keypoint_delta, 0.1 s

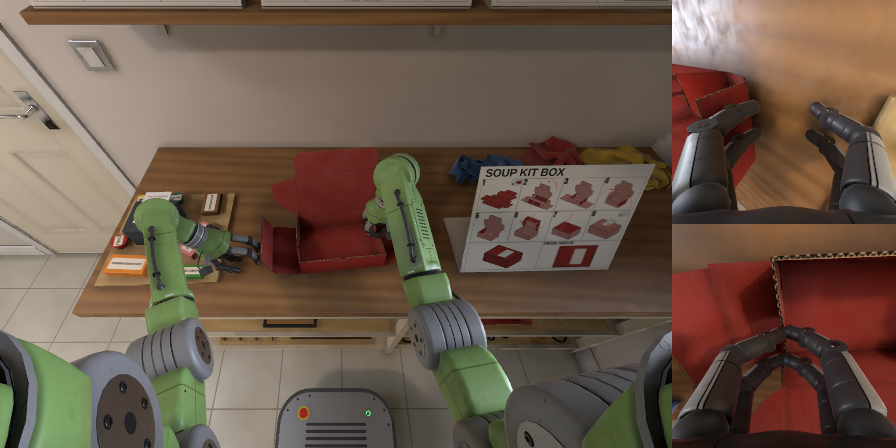R 119 674 459, -2 99 15, -99 -1 -10, 0, tips 17 -3 145, 18 6 147, -18 5 144, -18 -5 145. L -246 711 378, 52 85 6, -85 52 -10, 55, tips 19 35 147, 18 -35 147, -18 -36 147, -18 35 147. Base. Head 0 55. Camera 748, 0 82 58, 100 0 0

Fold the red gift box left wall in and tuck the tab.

R501517502501501493501501493t501502500i500492497m500495499r500506499 L502504501495502500502497501i500500500m500500500r500500500 B500500500
